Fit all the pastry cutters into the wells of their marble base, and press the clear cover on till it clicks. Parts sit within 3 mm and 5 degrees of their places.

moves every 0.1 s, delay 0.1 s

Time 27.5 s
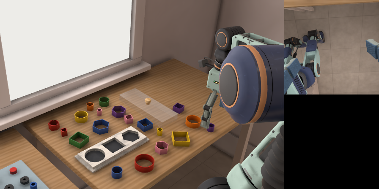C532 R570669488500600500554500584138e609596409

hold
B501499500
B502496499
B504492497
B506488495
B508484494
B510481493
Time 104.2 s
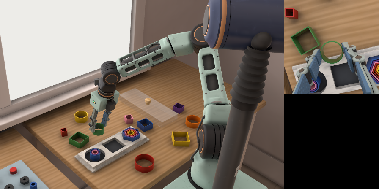C532 R469723538483597518571499570049e561618530

R501500455
R501500462
R500500471
R500501480
R500502488
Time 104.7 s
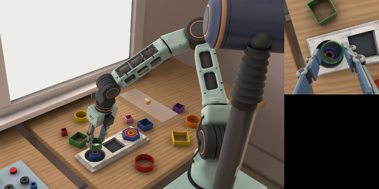C532 R470723515483597518571499570049e555612524

R500503494
hold
hold
hold
hold
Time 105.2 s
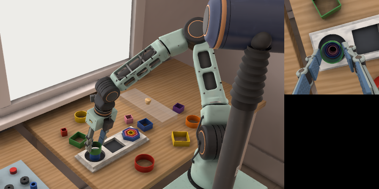C532 R469724512483597517571500570049e554612523

R500502500
R499504500
R499508500
R500512500
R501514500
R500514500
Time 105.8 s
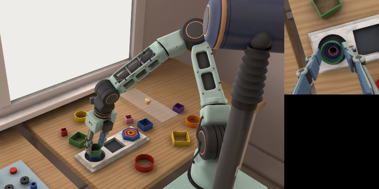C532 R469727512483597517571500570049e552613524

R500511500
R500508499
R500504500
hold
hold
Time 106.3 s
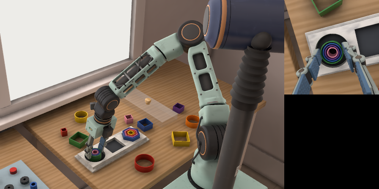C532 R469732512483597517571500570049e550615525

R501501500500500500510
R501501500500500500508
hold
hold
R499494500
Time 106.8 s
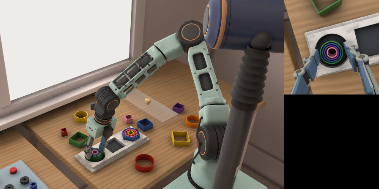C532 R469732512483597517571500570057e550616525

R499483501
R496480512500500500516
R489486529499500499500
R483495543498500498500
R481500549498500498500
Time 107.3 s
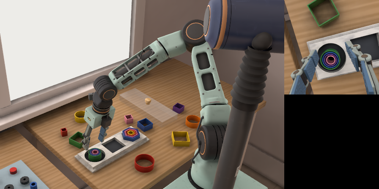C532 R466725520484597516571500570070e553615526

R481501552498500498500
R481501553499500498500
R480501552499500499500
R480500552499500499500
R480500552499500498500
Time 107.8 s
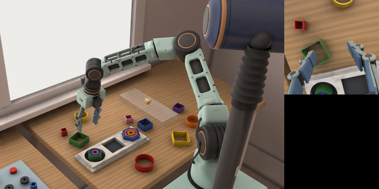C532 R456726548488599512571500570073e549628533

R480500552499501498500
R481500548499501499500
R484500542500500499500
R488501533
R491503522501500500500
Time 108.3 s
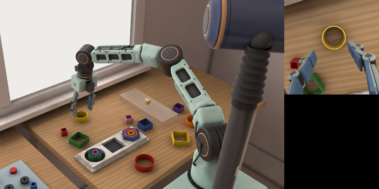C532 R448726573491599508571501570073e536643536

R495503512
R497501505501500500500
hold
hold
hold
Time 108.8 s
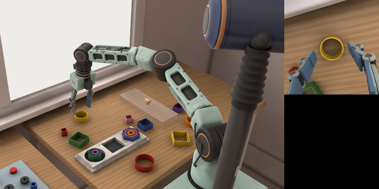C532 R446727578491599508571500570073e531648535

R500510500
R500520499
R500521499
R500514500
R500507500
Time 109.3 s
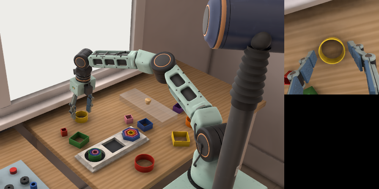C532 R446734578491599508571500570073e531650536

R500503500
hold
R500500500500500500482
hold
hold
hold
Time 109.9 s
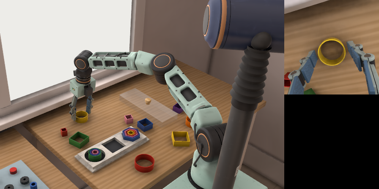C532 R446735578491599509571500570067e531651536

hold
hold
R500498500
R501488499
R502478495
R506474483
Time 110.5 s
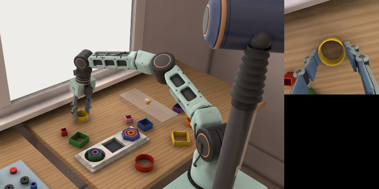C532 R446733578491599509571500570057e531650536

R511476471
R516484459
R519492452
R519498449
R519499448
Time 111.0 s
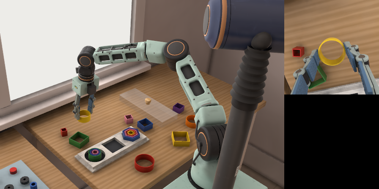C532 R452723561491599509571500570057e542636535

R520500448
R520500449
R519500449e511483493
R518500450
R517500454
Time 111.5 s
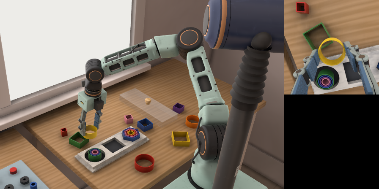C532 R462723533491599510571499570057e551623531

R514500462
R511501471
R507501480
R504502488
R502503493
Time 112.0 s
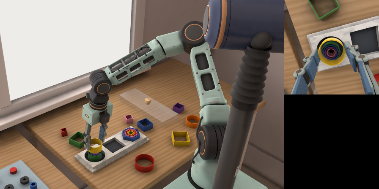C532 R469723514491599510571499570057e552616527

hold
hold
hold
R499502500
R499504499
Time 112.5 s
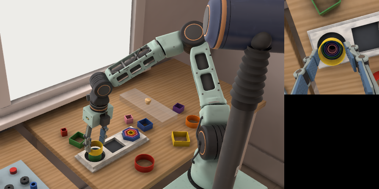C532 R469724512492599509571500570057e552616527

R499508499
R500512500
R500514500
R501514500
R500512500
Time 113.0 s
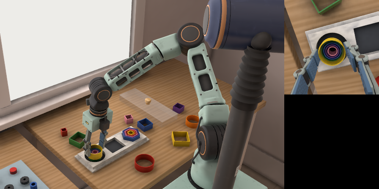C532 R469730512492599509571500570057e550619528

R500508500
R500504500
hold
hold
R501501500500500500509
hold
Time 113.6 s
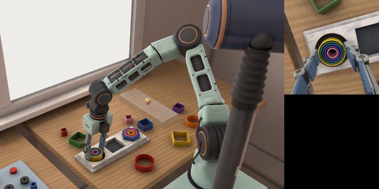C532 R469733512492599509571500570057e548620528

hold
hold
R500494500
R501483501
R509480507500500500516
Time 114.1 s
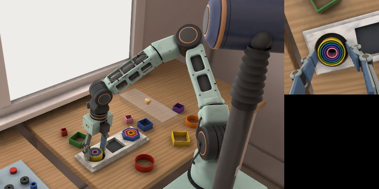C532 R469732512492599509571500570067e549620528

R524487516
R536495524499500499500
R542499529
R543500530499500499500e545500503
R544501530499500498500e545502502
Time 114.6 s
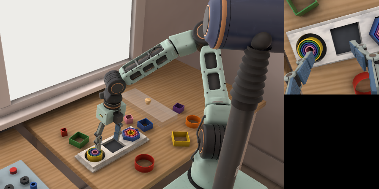C532 R483726521492599508571500570082e565615527

R544501530498500498500
R545501531
R545500530499501498500
R545500530
R543500530499500498500
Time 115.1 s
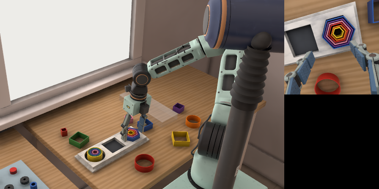C532 R507726537494600506571500570082e589616525

R544501530e535508492
R544501530499500498500e534509492
R544500530
R544500530499500498500
R545500530
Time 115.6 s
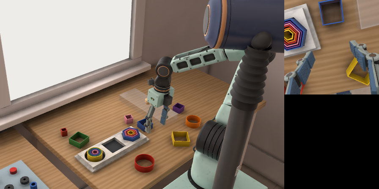C532 R531726553496600503571501570082e608620520

R544501530499501498500
R544501530
R544501530499500498500e519512494
R544500530
R541500528
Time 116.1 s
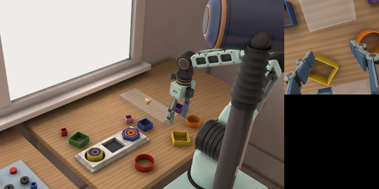C532 R556727569498600501571501570082e620625515

R536500525500500498500
R527502519
R518504513
R510503506
R504501503
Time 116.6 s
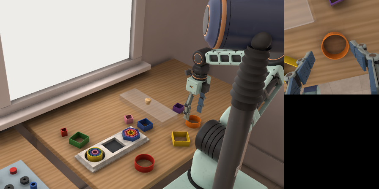C532 R573727580499600500571501570082e625630514

hold
hold
hold
R500510500
R499519500
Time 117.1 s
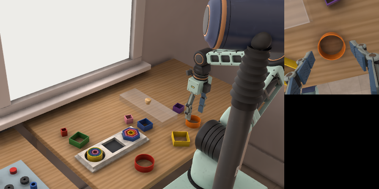C532 R574728581500600501571500570082e625630514

R499520500499500500500
R499514500
hold
R500502499
hold
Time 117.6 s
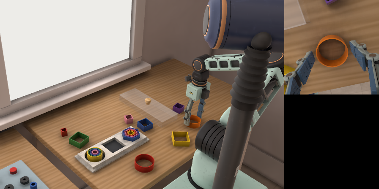C532 R574736581500600500571500570082e625634517

R501500500500500500482
hold
R500500500
hold
hold
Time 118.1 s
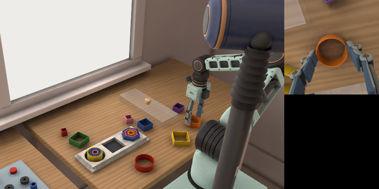C532 R574736581500600500571500570067e625634517

hold
R499494500
R498484499
R492476494
R481474487
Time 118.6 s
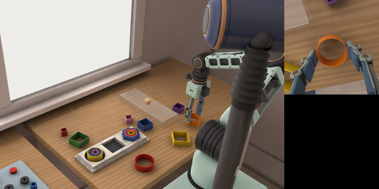C532 R573731580500600500571500570066e625632516

R469479480
R461489474
R456496470e485490505
R455499470e483491507
R455499470e480492509
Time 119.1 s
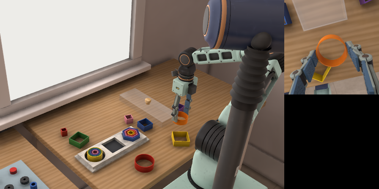C532 R554724568500600500571500570066e619624515

R456500470
R456500471
R456500471
R456499471
R455500470
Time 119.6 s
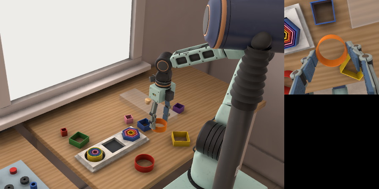C532 R530724552501600500571500570066e606619521

R455500470e468498511
R456500470e467499511
R456500470e464499510
R456500471e462499508
R456500471e461501506
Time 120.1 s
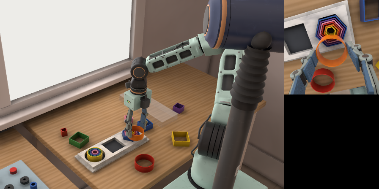C532 R506724537501600500571500570066e587617527

R455500470e459502505
R456500470e459503503
R456499470e457504501
R460500473e461504499
R464500476e465504498
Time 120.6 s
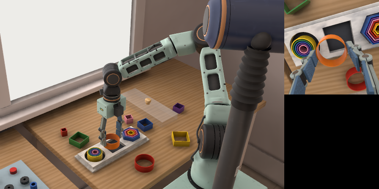C532 R482724521501600500571500570066e564618529

R472500481e473505498
R479500486
R486502491
R493503495
R497502498
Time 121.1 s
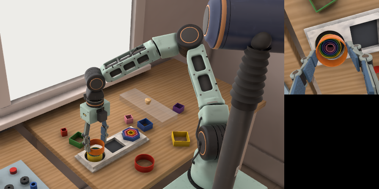C532 R469724513501600500571500570066e549620529

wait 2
R500500500
hold
R500501499
R500503498
R500506498
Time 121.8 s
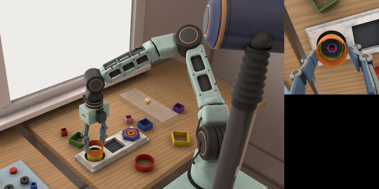C532 R469725513500600499571500570066e548621529

R500510499
R500513500
R501514500
R501513500
R500510500
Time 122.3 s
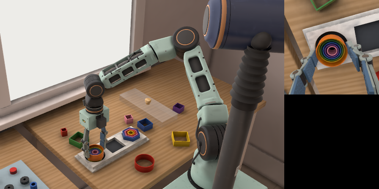C532 R469731512500600499571500570066e547623530

R500506501
hold
hold
R500500500500500500509
hold
hold
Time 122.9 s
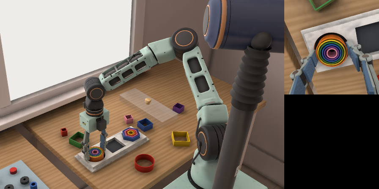C532 R469733512500600499571500570067e546624530

hold
R500498500
R501490500
R504483499500500500516
R517485498
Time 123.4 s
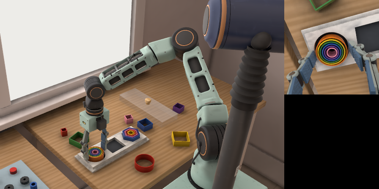C532 R469731512500600499571500570075e547623530

R531491497
R542496497
R546498496
R547500495
R546500495e539488493
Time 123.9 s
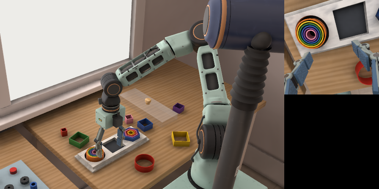C532 R486727510500600500571500570091e562615527

R546500496e540489491
R546500496e539489488
R541500496e535491487
R534501496e529494489
R524502498e520497493
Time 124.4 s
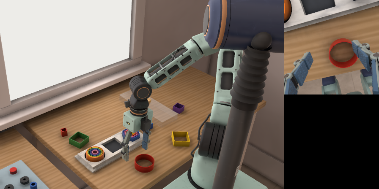C532 R510727508499600500571500570091e583608520

R515503499
R507503499
hold
hold
hold
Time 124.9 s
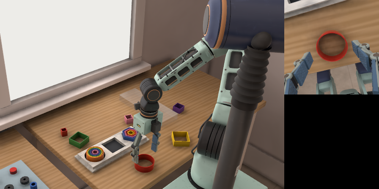C532 R518728507500600500571500570091e589607518

R500510501
R500520501
R500520501
R500514500
R500507499
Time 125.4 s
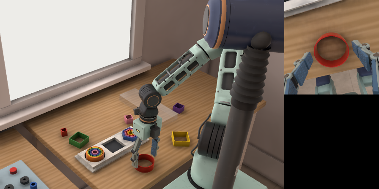C532 R518735507500600500571500570091e585609521

hold
hold
R500500501500500500482
hold
R500500500
hold
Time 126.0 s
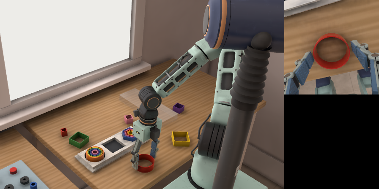C532 R518736507500600500571500570083e584610522

R500498500
R499490500
R497481501
R487476502
R475476503
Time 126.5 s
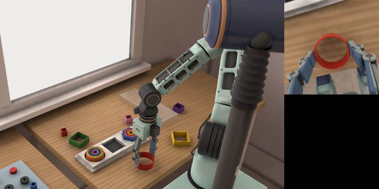C532 R517732507500600500571500570074e586608520

R462482504500500500500e477503507
R456491504e467508512
R453497504e460511513
R453499505e460512512
R452500505e460513510
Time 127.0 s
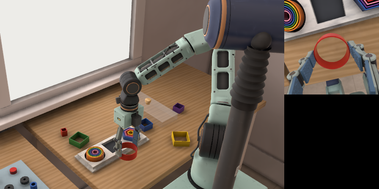C532 R498724509501600499571500570074e573610524

R453500505501500501500e462514507
R459500504
R466500503
R474501503
R481502502
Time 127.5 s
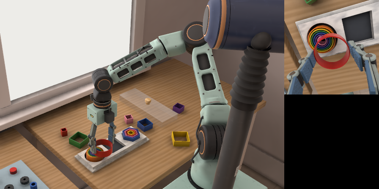C532 R475724512501600500571500570074e553618528

R490502502
R495502501
hold
hold
hold
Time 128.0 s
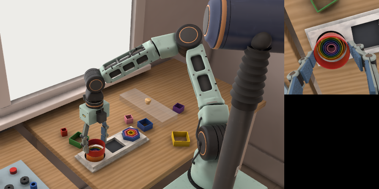C532 R469725513500600500571500570074e548620528

R500502499
R499505499
R500508499
R500511500
R500514500
R500515500
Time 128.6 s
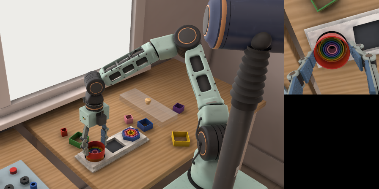C532 R469728513500600500571500570074e547621529

R500512500
R501508500
hold
hold
R499500500
